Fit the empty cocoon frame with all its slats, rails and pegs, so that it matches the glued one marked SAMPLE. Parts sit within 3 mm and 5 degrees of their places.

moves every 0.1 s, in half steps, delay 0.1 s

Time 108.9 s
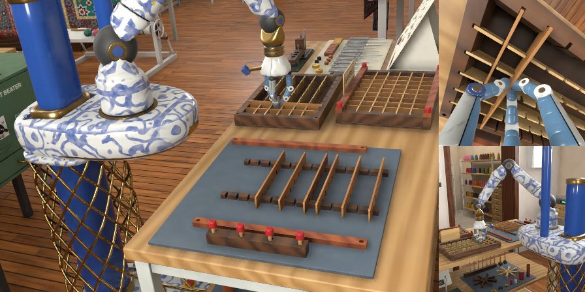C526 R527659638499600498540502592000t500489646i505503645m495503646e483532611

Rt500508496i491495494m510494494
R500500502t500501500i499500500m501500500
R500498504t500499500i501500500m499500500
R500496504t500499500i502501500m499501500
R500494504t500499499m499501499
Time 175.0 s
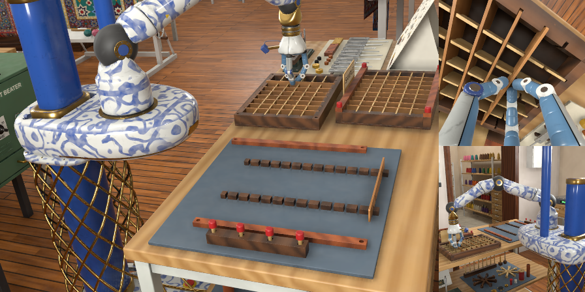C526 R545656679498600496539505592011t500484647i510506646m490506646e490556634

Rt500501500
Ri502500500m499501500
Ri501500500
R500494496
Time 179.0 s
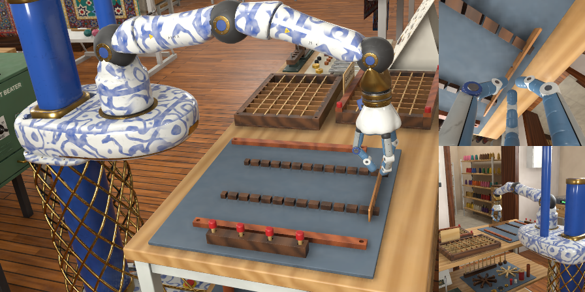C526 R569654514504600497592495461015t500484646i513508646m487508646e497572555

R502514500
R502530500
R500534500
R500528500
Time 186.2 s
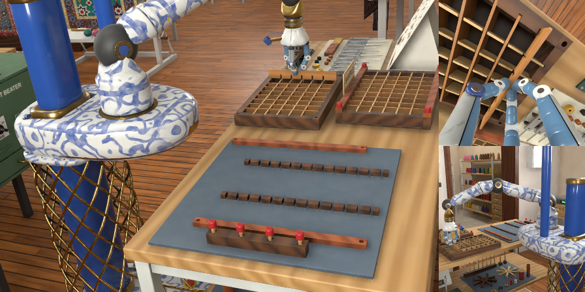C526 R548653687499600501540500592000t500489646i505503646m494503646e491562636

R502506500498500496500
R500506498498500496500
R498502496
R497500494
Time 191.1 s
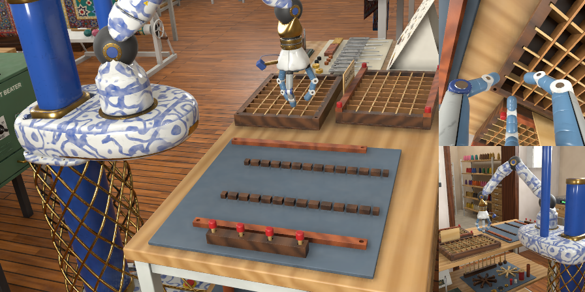C526 R537647611501600500539500592046t500469647i527515647m473515646e481526593

R482504389
R485510401
R489518417498500502500
R493530442
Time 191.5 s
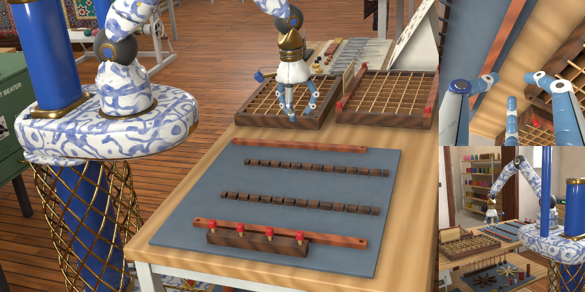C526 R534648588501600501539499592046t500469647i527515647m473515646e478525581

R495538464
R497526484
hold
R500500500
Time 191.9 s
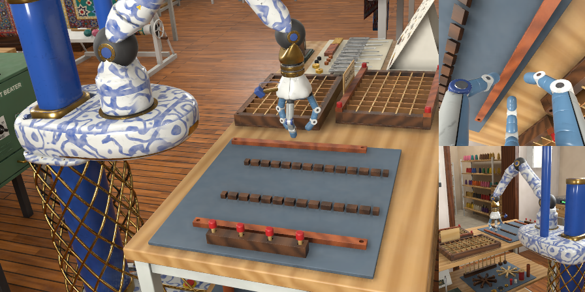C526 R532655579500600500539500592046t500469647i527515647m473515646e480528577

hold
hold
hold
R498520498
R496540498
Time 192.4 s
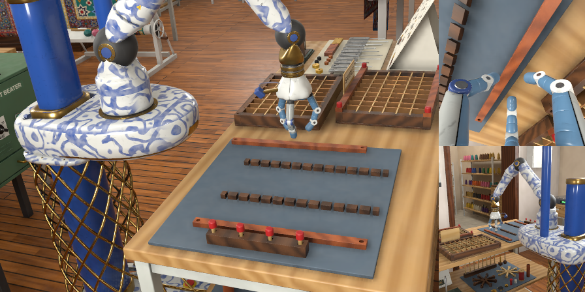C526 R533655579500600500539500592046t500469647i527515647m473515646e481529577

R498548498
R498542500
R498526500
hold
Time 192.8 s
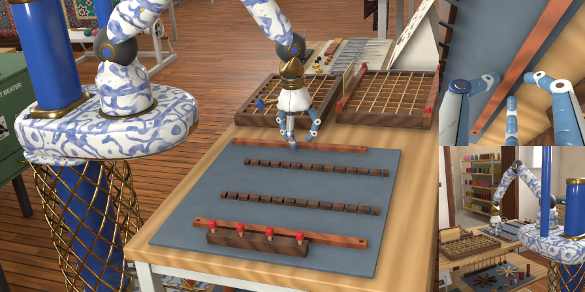C526 R532664579500600500539500592046t500469647i527515647m473515646e485533576

hold
Rt500505500i497498501m504498500
hold
Rt500505500
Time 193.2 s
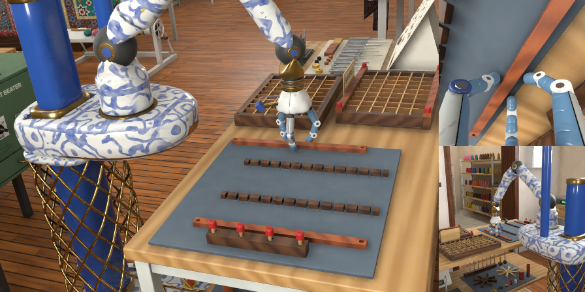C526 R532664579500600500539500592041t500472647i525515646m476514646e485533576

Rt500505500i497498500m504498500
R502506498t500505500i496498500
Rt500505500m503498501
R502506500500498498500t500506500m504498501
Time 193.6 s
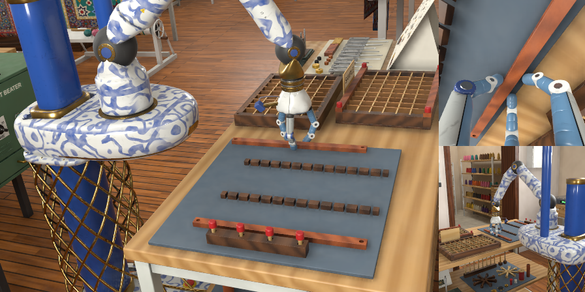C526 R532664579499600500539500592034t500476647i523514646m479512646e485533576

Ri497498500m504497500
Rt500501500i497498501m500499500
Ri497498500
Rt500500499i496497500
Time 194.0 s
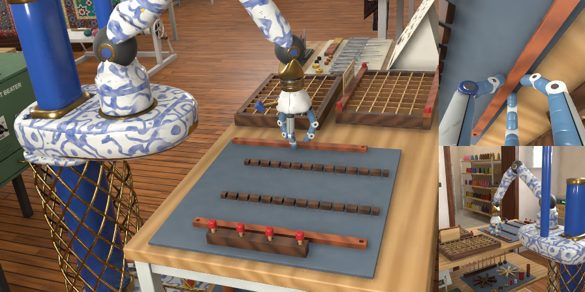C526 R532664579500600500539500592029t500478647i520512647m481512647e485533577

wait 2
Ri496498500
Rt500501500i496498500
hold
Ri496498500
hold
Ri496497500
Ri495497500
hold
Ri495497500
Ri495497500
hold
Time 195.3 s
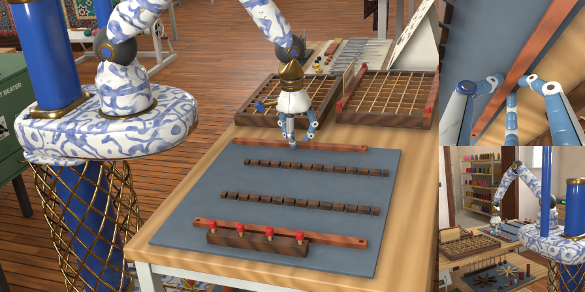C526 R532664580500600500538500592027t500476647i516510647m480511647e485533576

Ri494497500
Ri494496499
hold
Ri494496499
hold
hold
Ri494496499
hold
hold
Rt500502499i494496499
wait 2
Rt500506498i495496497m504498498
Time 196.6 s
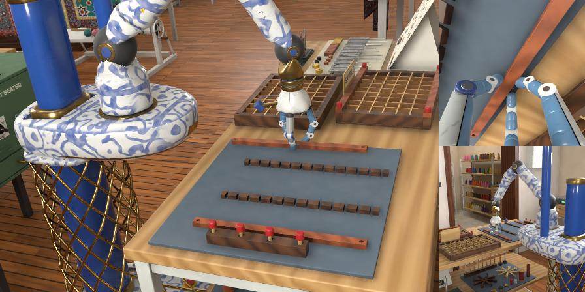C526 R531664580500600500538500592025t500475647i512508647m480511647e485533576

Rt500512496i488492493m512493495
Rt500518492i481488487m519490490
Rt500518492i482486487m517490491
Ri488485490m510491494
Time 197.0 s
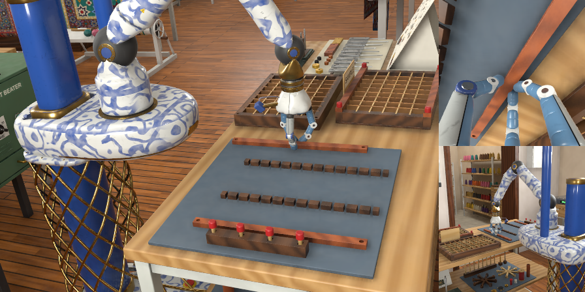C526 R532664579500600500539500592013t500478646i503509644m491508642e485533576

Ri492484492m506492496
Ri492483492m506491496
hold
Ri493482491m506490495
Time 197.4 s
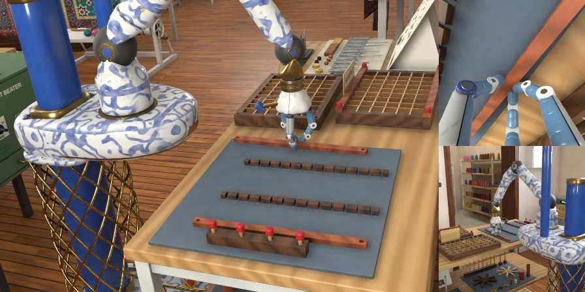C526 R532664579500600499539501592013t500478646i503508644m491508643e486533577

R502494500
R502474500i494481491e486482505
R500446500
R498424504500502500500t500519492i495481492m504491496
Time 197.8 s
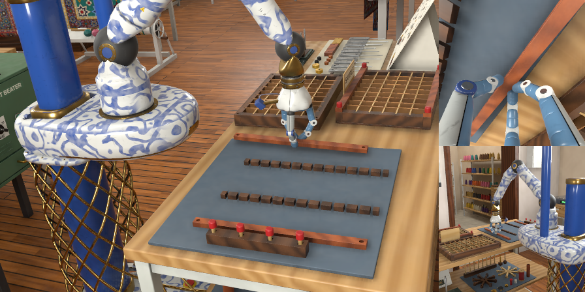C526 R532661579500600500538500592012t500477647i503507644m491507643e484532577

R505424512500510500500
R514440527500520500500
R522460542502528500500t500519491i496481492m503492496
R526474548502534500500
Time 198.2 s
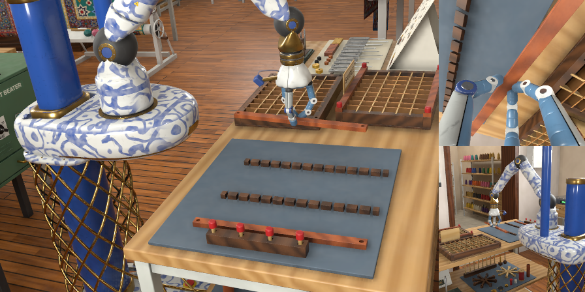C526 R534647583501600500547500588012t500476647i503507644m491506643e477524580

R529484552500536500500
R529490554500538500500t500520491i497481492m502491497
R529494554502538500500
R529498552502536500500
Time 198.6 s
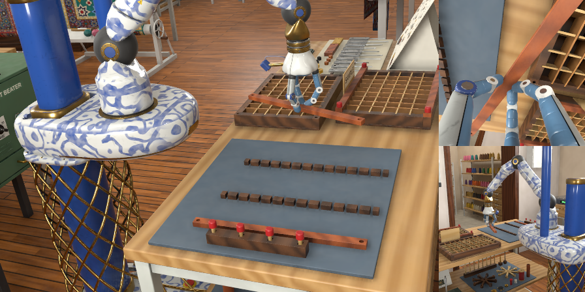C526 R540644594500600500569500572012t500476647i504506644m490506643e479525587

R529498554500536500500
R529498554500538500500
R529500554502538498500i497482493m501490497
R529500552502536498500
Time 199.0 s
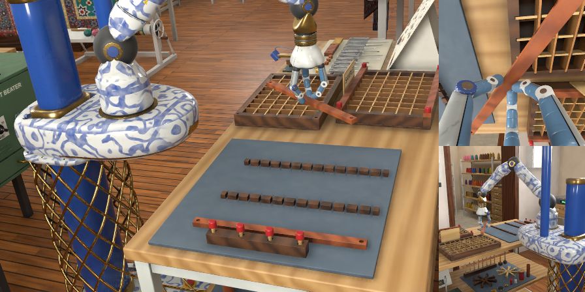C526 R546643605500600500586501551012t500476647i504506644m490506643e483528595

R529500554500538498500
R529498554500538500500
R527498552502536500500
R527500552502536498500t500521490m500489497
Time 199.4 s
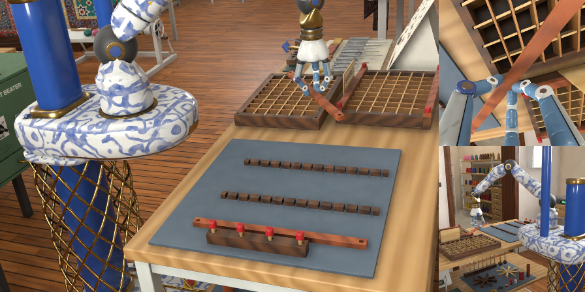C526 R553643617499600500597501523012t500476647i503506644m490506643e487533604

R529500554500538498500
R529500554500538500500
R529502554500538500500
R529504552502536498500
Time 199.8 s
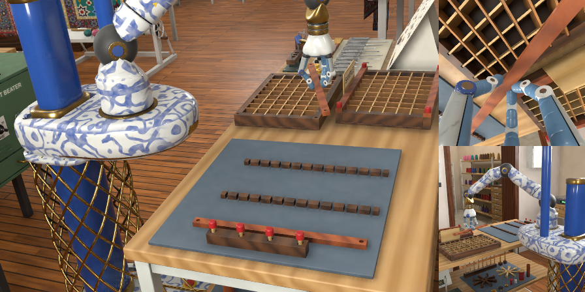C526 R558643627499600500600501498012t500476647i503506644m490506643e489538610

R529508552502536498500
R526512550502534498500i498483494m500490497
R524518542500530498500
R519524536500526498500
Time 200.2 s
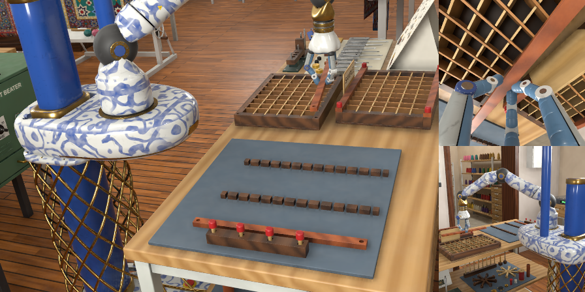C526 R564646638500600500596500473013t500476647i503506644m490506643e492546617

R515532529500520500500
R510542519500512500500
R507538507502506498500
R502520502
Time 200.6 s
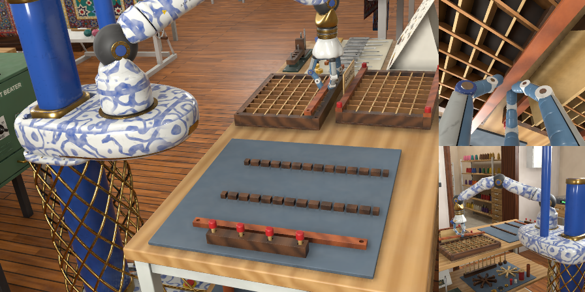C526 R567653643499600499592500461013t500476647i503506644m490506643e495555622

hold
R498500500500500500500
hold
hold
R502500500498498502500
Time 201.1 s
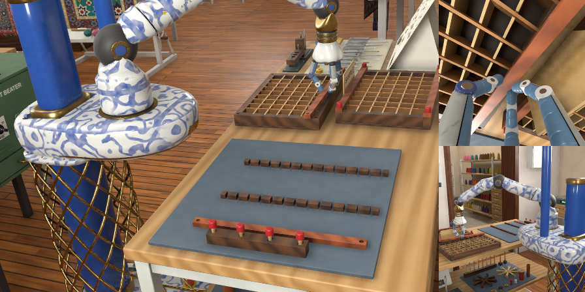C526 R567655643500600500592500460013t500476647i503506644m490506643e496556622

R504502502498496504500
R504504504499494506500
R504502502499494506500
R504502502497494506500
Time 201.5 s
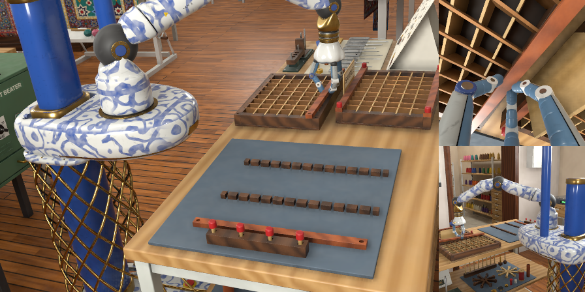C526 R567655644497600499593502463013t500476647i503506644m490506643e497559622

R504504502496494504500
R504508502498496504500
R502510502500498502500
hold
